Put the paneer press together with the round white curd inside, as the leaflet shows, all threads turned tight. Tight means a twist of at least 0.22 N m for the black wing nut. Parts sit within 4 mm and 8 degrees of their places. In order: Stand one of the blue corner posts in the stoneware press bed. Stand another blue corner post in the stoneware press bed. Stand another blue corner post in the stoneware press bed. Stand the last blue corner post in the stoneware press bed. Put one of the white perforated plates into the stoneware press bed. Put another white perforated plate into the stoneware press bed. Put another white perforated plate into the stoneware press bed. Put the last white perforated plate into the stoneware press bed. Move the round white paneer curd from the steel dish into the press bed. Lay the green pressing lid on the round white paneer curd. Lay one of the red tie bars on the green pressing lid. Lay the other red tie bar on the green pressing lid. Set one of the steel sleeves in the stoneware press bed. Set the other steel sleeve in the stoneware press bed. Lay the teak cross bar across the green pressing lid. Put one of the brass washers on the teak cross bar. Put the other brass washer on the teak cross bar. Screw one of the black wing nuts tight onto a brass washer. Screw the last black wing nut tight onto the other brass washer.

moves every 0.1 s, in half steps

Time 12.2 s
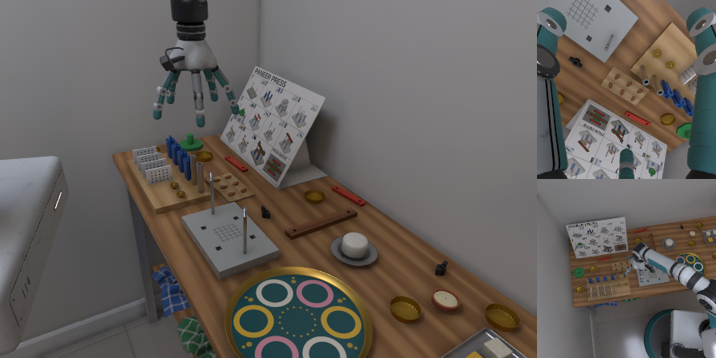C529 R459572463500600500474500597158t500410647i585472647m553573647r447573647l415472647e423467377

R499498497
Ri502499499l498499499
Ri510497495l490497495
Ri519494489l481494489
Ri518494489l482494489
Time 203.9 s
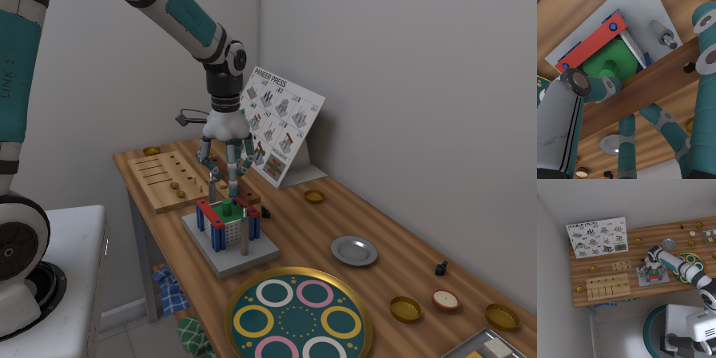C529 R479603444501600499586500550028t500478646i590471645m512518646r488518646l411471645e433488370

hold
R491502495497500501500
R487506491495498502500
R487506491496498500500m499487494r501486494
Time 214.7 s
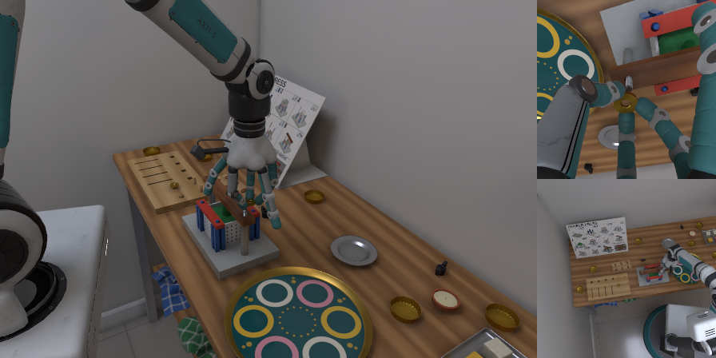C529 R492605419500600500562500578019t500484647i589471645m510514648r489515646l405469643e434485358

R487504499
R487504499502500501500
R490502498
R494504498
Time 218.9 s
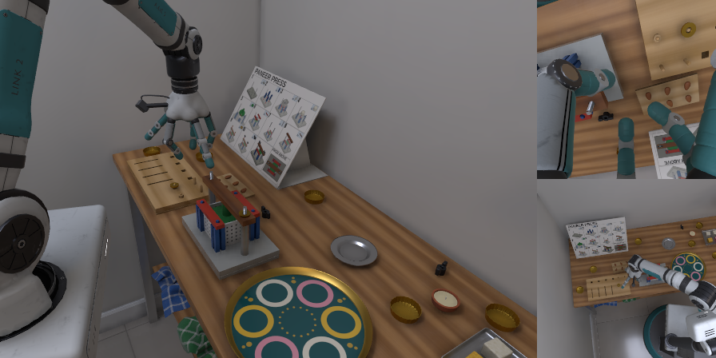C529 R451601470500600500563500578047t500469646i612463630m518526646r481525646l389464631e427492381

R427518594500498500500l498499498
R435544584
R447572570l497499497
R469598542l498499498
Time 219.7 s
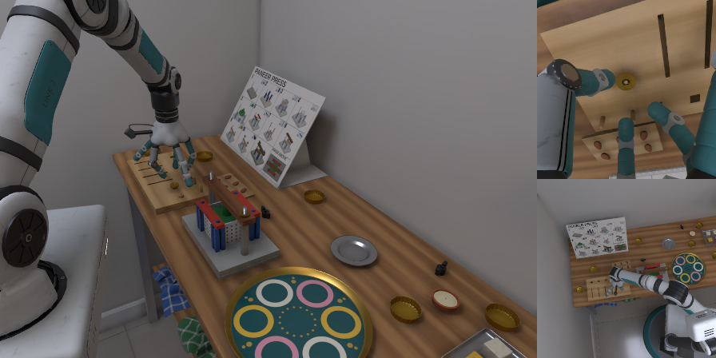C529 R435629491500600500562500578047t500469646i612463630m518526646r481525646l387463629e424510405

hold
hold
hold
hold
R499512497t500501500m500499500r501499500
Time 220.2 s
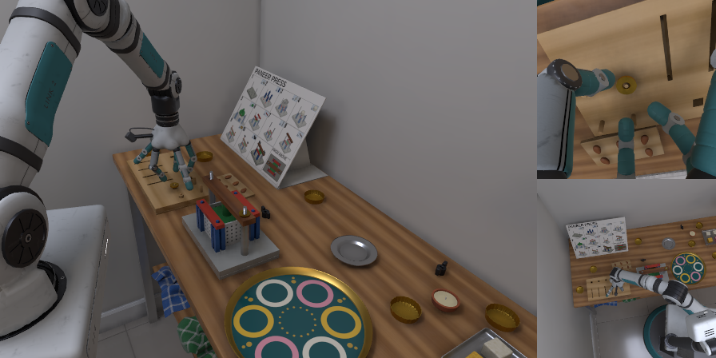C529 R435630491500600500562500578047t500469646i612463630m518526646r481525646l387463629e425510406

R499524497t500504500m498497500r503496500
R499528497
R501522498t500504500m498497500r503496500
R501516498t500504500m498497500r503496500
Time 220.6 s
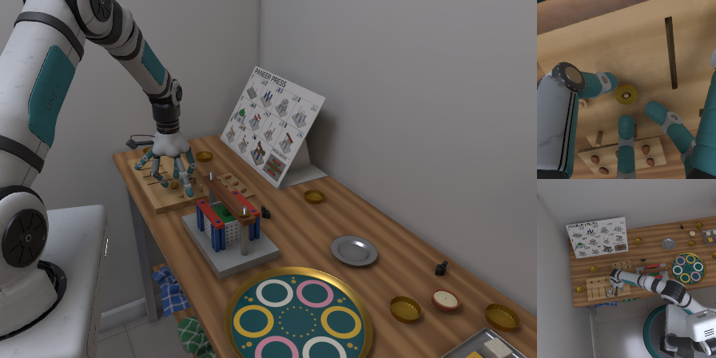C529 R435635491500600500562500578040t500472646i612463630m517523646r483522647l387463629e425513408

R499512497t500504500m498497500r503496500
R499510497t500504500m498497500r503496500
R499506497t500504500m498497500r503496500
R501502498t500504500m498497500r503496500
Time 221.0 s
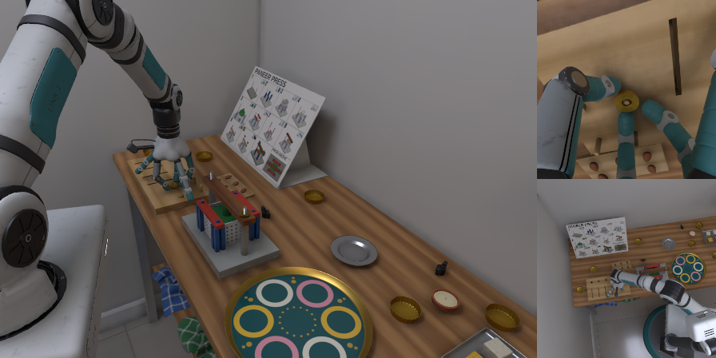C529 R435638490500600500562500578031t500477646i612463630m515520646r486518647l387463629e425514409

Rt500504500m497497500r503496500
Rt500504500m497496500r503496500
Rt500504500r504496499
Rt500500501m498496500r501499499
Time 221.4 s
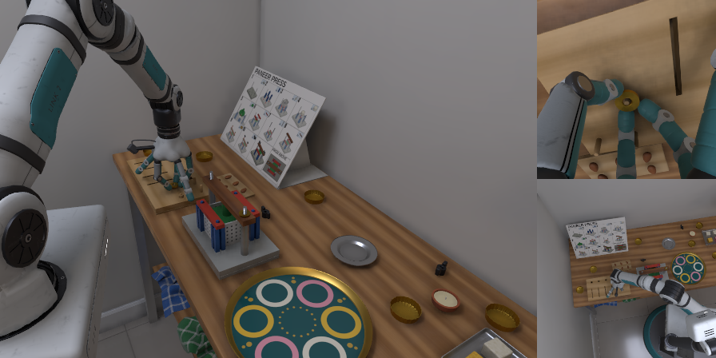C529 R436638490500600500562500578022t500481646i612463630m512517646r489514647l387463629e425514409

Rt500499500m499498500
R499496497t500505497m497497498r504495497l501500501
R499478497t500511494i496501503m495494495r506491495l504501504
R499452497i494502505l507503507
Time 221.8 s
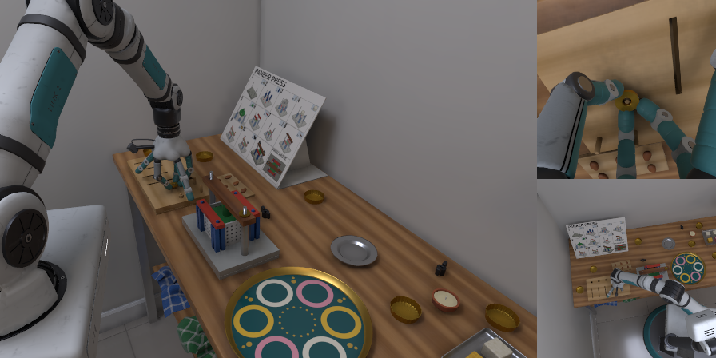C529 R436637490500600500562500578019t500482646i612464630m511515646r490513646l388463630e425513408

R498416499i494502505l507503506
R500386496i494502505l507503506
R509372488t500510495i494502505m495494497r506492496l506502504
R523376474t500511494i494502504m495493496r507491495
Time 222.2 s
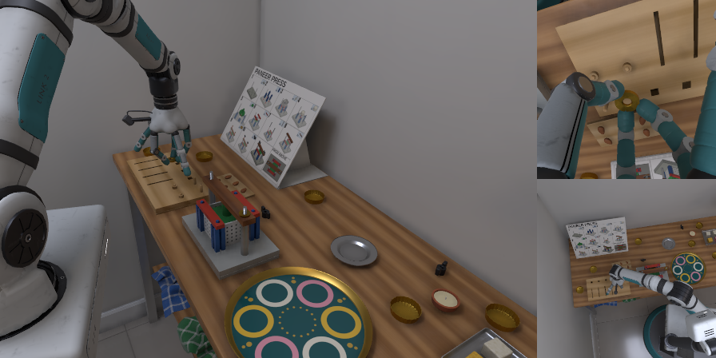C529 R436615490500600501562499578019t500483646i604466636m511515646r490513647l398467639e424504399

R547402450t500513493i494502504m494492495r508490493l502500501
R570432424i494502504m493491495
R587464409i493502504l497499498
R591486404i493502504
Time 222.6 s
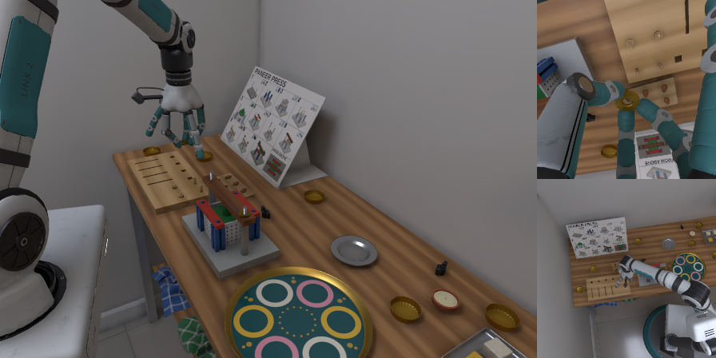C529 R448600478500600501562499578018t500483646i598468641m511515646r490513647l404469642e427494385

R591504404
R584514410i496502502m493491494
R559524437t500511494i496501502m494493495r507491494
R531530465t500512494i497501501m493492495r508490494
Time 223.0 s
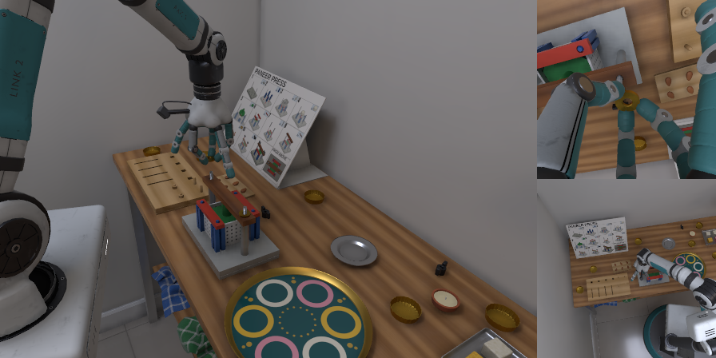C529 R467601459499600501562500578018t500483646i592470644m511515646r490513646l402468642e432490376

R510522485t500511494m494493495r507491494
Rt500509495m495495496r506493495
R499498497
hold
hold
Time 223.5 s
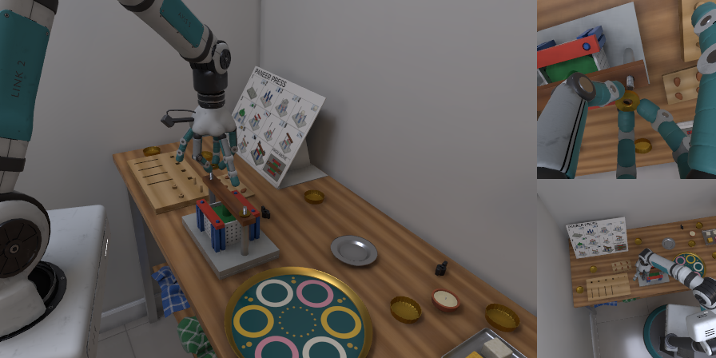C529 R469605456500600500562500578019t500483646i589471645m511515646r490513647l402468641e433490376

R494502500
R489504500501500498500
R490504498
R492502499
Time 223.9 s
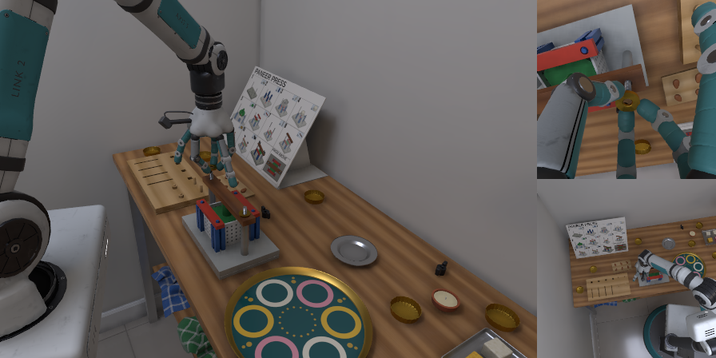C529 R468606457501600500562499578019t500483646i589471645m511515646r490513647l402468641e432490376

R496504499
R499506497
R499508497
R499506497
